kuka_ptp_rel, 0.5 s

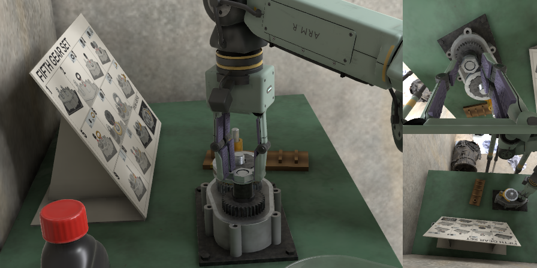R joints -111 111 60 124 56 101 -110, 472 217 130, 0 0 -100, 100 -3 0, 39. Torso joints 567. Base. Camera 196 985 527, 37 -84 -39, -92 -38 -5

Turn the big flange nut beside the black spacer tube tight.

PTP_REL {A1 0.27, A2 -0.57, A3 -0.13, A4 0.12, A5 0.36, A6 0.34, A7 -26.18}
GRIP(18.3)
